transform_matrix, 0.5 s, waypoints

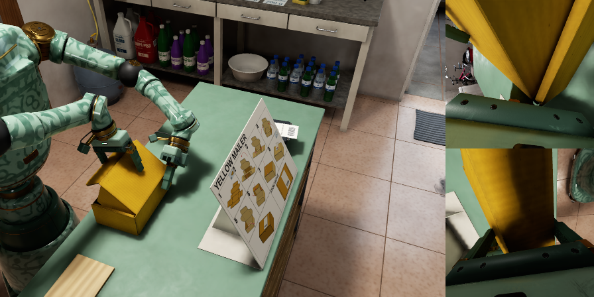R 482 51 124, 28 2 -96, -96 -6 -28, 110. L 600 88 56, 4 -76 -64, -3 64 -77, 0. Base. Camera 1102 -639 950, -30 70 -65, 92 40 1
right matrix: 0.065 -0.957 0.282 0.482 -0.998 -0.063 0.019 0.051 0.000 -0.283 -0.959 0.124; gripper: 0.110
left matrix: -0.999 -0.029 0.036 0.600 -0.046 0.642 -0.765 0.088 -0.001 -0.766 -0.643 0.056; gripper: 0.000
base: 0.000 0.000 0.000

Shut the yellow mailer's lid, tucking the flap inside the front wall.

right matrix: 0.073 -0.966 0.249 0.478 -0.997 -0.072 0.016 0.051 0.002 -0.250 -0.968 0.134
left matrix: -0.999 -0.028 0.037 0.600 -0.046 0.643 -0.765 0.088 -0.002 -0.766 -0.643 0.056
